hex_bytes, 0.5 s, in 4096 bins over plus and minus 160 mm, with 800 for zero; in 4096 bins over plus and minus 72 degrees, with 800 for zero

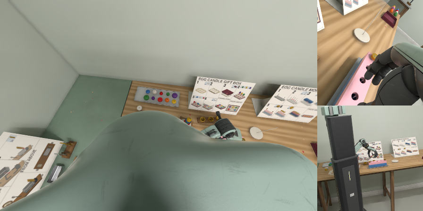R 440 729 133, 0 100 0, 99 0 -11, 48, tips 19 23 149, 31 90 150, 8 90 150, -13 48 80. Base. Camera 1684, 0 90 44, 100 0 0

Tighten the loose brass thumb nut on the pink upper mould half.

81D6548778067FF5E696A800800800800800800800800800800800800800800800
